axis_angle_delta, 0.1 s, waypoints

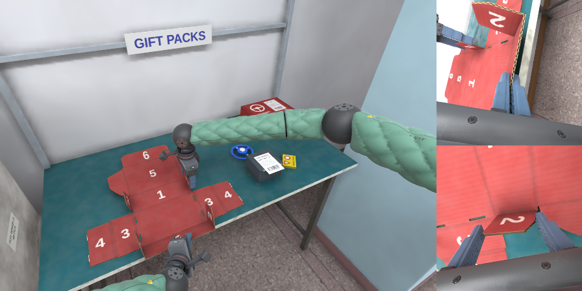R 858 183 60, 1 0 -100, 99 15 1, 76. L 619 240 30, 82 -39 -42, -48 -7 -88, 2. Base. Camera 148 303 773, 75 -26 -61, -32 -95 1

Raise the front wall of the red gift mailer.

right position: -1.9 -0.3 1.6; rotation: -0.05 0.98 0.20 0.6; gripper: 7.6
left position: 1.3 0.2 1.3; rotation: -0.16 0.99 0.03 17.2; gripper: 0.0
base: 0.0 0.0 0.0
